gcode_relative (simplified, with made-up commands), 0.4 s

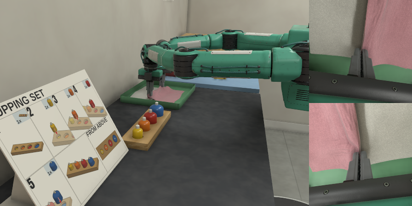R 767 -164 37, 0 -1 -100, 99 11 0, 2. L 746 30 39, 1 -1 -100, -99 -13 -1, 2. Base. Camera 108 1357 478, 40 -86 -32, -90 -43 3

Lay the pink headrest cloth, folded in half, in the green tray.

T1 G91 G1 X0.0 Y0.0 Z0.0 A0.1 B0.1 C0.5 S26.2
T2 G91 G1 X0.1 Y0.3 Z0.0 A0.0 B0.0 C0.0 S25.9
